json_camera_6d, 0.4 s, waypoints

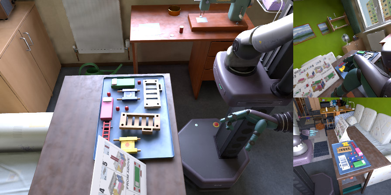R 297 120 702, -78 62 -2, -59 -74 32, 83, tips 15 -12 123, 18 105 124, 5 66 114, -13 74 119, -27 85 108. Base. Camera 872, -1 -63 -77
{"arm": {"position": [0.297, 0.120, 0.702], "rotation": [-0.185, -0.267, -0.946, -0.595, -0.736, 0.324], "gripper": 0.083, "thumb": [0.015, -0.012, 0.123], "index": [0.018, 0.105, 0.124], "middle": [0.005, 0.066, 0.114], "ring": [-0.013, 0.074, 0.119], "little": [-0.027, 0.085, 0.108]}, "base": [0.000, 0.000, 0.000]}

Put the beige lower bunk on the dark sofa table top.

{"arm": {"position": [0.297, 0.120, 0.703], "rotation": [-0.185, -0.268, -0.946, -0.595, -0.735, 0.325], "gripper": 0.072, "thumb": [0.015, -0.012, 0.123], "index": [0.015, 0.106, 0.124], "middle": [0.006, 0.043, 0.076], "ring": [-0.010, 0.040, 0.070], "little": [-0.021, 0.039, 0.063]}, "base": [0.000, 0.000, 0.000]}
